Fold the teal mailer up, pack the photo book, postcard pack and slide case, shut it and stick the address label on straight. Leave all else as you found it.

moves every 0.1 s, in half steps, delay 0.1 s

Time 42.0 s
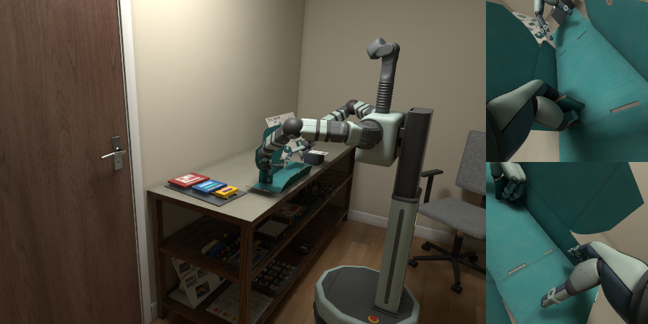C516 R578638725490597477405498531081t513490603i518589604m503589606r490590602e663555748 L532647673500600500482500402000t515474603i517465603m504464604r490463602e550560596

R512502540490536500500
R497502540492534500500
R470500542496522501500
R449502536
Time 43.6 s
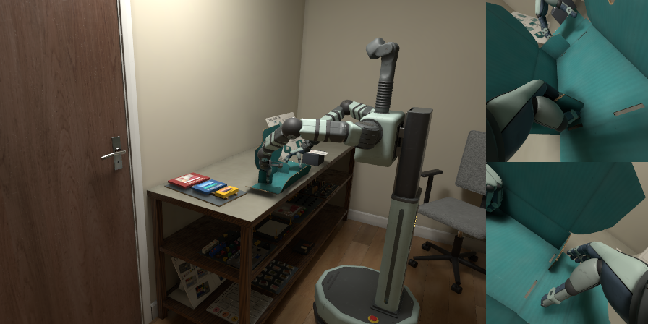C516 R574639718483595475417500556081t513490603i518588605m503589606r490590602e654555745 L532647673500600501482501402000t515474603i517465603m504465603r490465601e550559596

R574500545503500497500e585502521
R573498510508500494500e563500512
R565500474512500491500e524494503
R550502452515500489500
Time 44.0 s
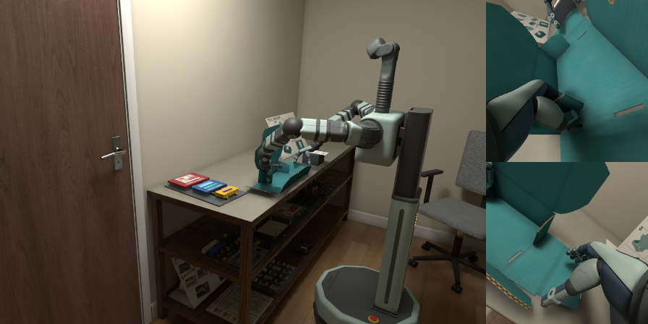C516 R588638726484596477417500555081t513490603i518587605m503589606r490590602e671555750 L532647673499600501482500402000t515474603i517465603m504465603r490465601e550559596

R505502450512500492500
R466502461508500494500
R464500478
hold
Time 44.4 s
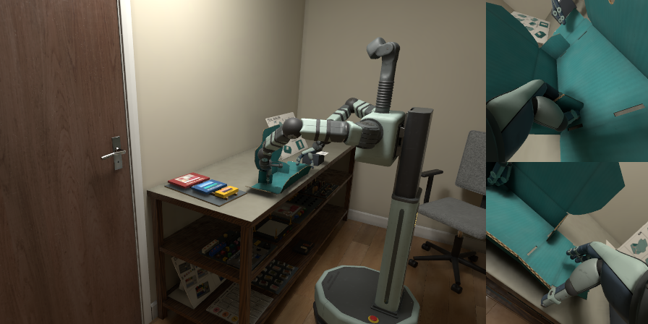C516 R591639717490598485417500555081t513490603i518587605m503589606r490590602e662552748 L532647673500600501482501402000t515474603i517464603m504465603r490465601e550560596

hold
R500500500
hold
R494500501
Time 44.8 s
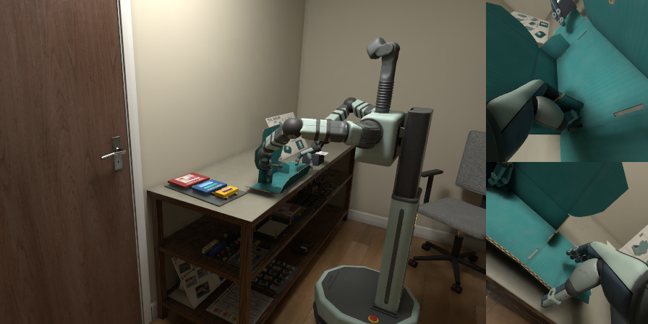C516 R589639716490598485417500555081t512490603i518587605m503589606r490590602e659551747 L532647673499600501482501402000t515474603i517464603m504465603r490465601e550559596

R472502516502500500500
R444504528t501500500
R433502516
R434500491t501500500i500503499m500502499r500501499
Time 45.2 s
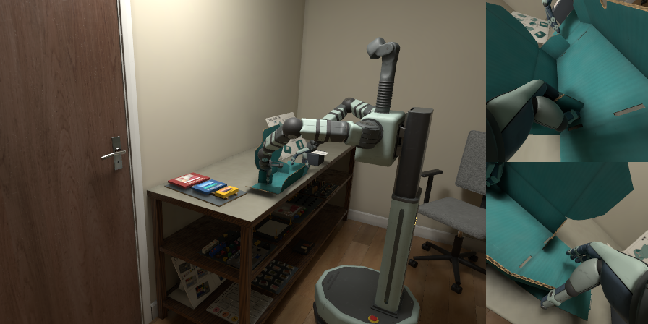C516 R582639720490599486417500555081t512488603i518588605m503589606r490590602e656552746 L532647673499600501482501402000t515474603i517464603m504465603r490465601e550560596

R443500462t501498499i500504498m500503498r500503498e441508472
R451500446t502499500i500503499m500502499r500502499
R457500437t502496497i500505497m500504498r500504498
R463502438t503498499i500503499m500501500r500501500
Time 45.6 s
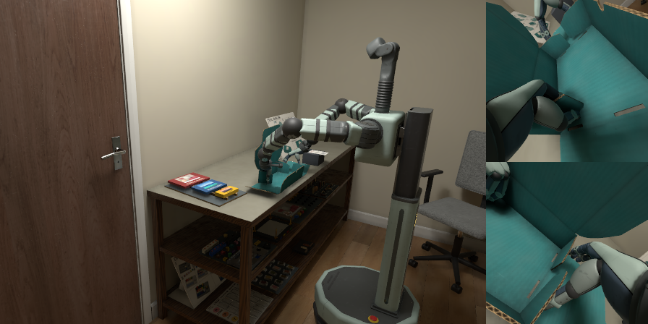C516 R570639712490599486417500555081t511487602i516589604m503592604r490592601e644552740 L532647673499600501482501402000t515474603i517464603m504465603r490466601e550559596

R465504437t504495496i503509495m500504497r500504498
R467504445500498500500t505492495i504511493m500506496r500506496
R480502469t503488492i503514489m500508494r500508495
R495500493t502492495i503508492m500503499r500502498
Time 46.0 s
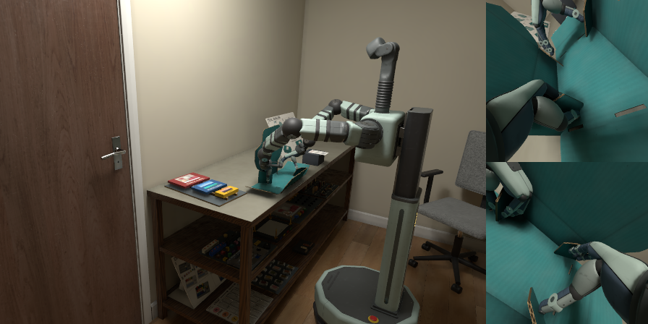C516 R563640701491599486416500555081t513481598i517596601m503597601r489597598e633553732 L532647673499600501482501402000t515473603i517464603m504465603r490466601e550559596

R511498515t500496497i502505493
R520496529t500505503i500490505m500498501r500496503
R525496536t499520509i498480510m500494501r500496503e536504531
R528496541t501535511i498470511m500489501r500493504e542500532
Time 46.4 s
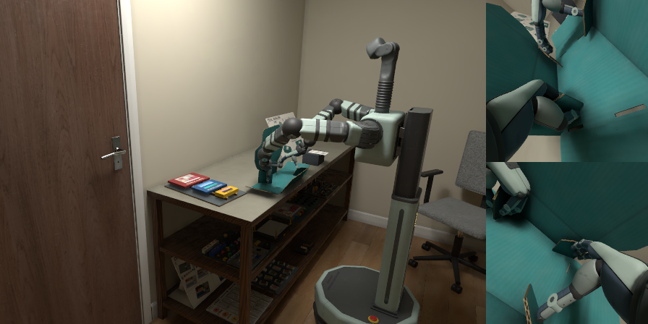C516 R566639704490599486416500555081t514477596i519598598m503598600r490598598e634552733 L532647673499600501482501402000t515473603i517464603m504465603r490466601e550559596

R535496555t502539508i499472507m500489502r500494503e551498536
R542494567500500502500t501535501i499479503m500487503r500497502
R559492565494500507500t500526497i499488501m500490503
R575490556489498512500t499516496
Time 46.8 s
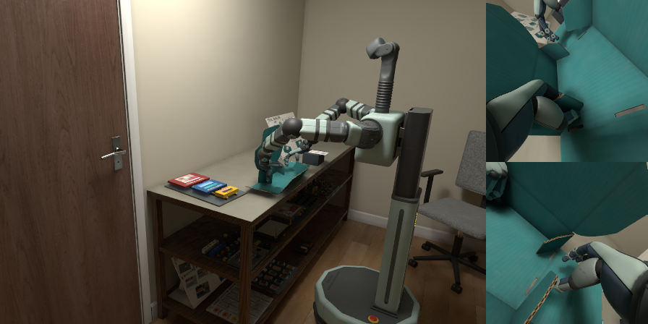C516 R574638716489598485416499555042t515520605i517566607m503584603r490592601e645552741 L532647673499600501482501402000t515473603i517464603m504465603r490466601e550559596

R586488548484498517500t499497500i500505500m500500501
R591486543483498519500t499488501i501504499m500492501r500486502
R591486541483500519500t499477502i501509498m500493501r500483501 Lr500501499
R585490540486500517500t499489501i501499499m500486501r500477500
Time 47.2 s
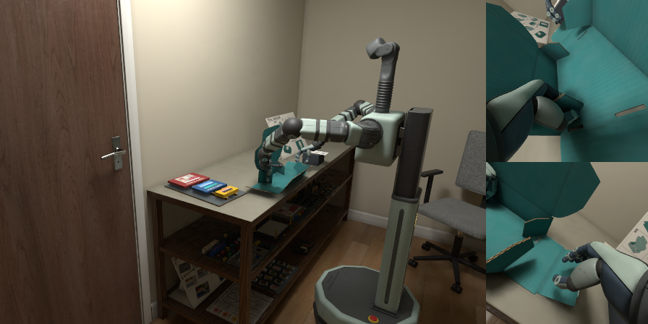C516 R589636725480595476416496554037t514524604i517567607m503580605r490589602e675555751 L532647673499600501482501402000t515473603i517464603m504465603r490466601e550559596

R569504538494500507500t499491500i500502499m500494500r500489499
R552520534508500494500t500494500i500504500m500501500r500498499
R532536530518502484500t500491500i500509500m500508500r500507500
R519542527523502479500t500489500i500511500m500510500r500510500e476502505
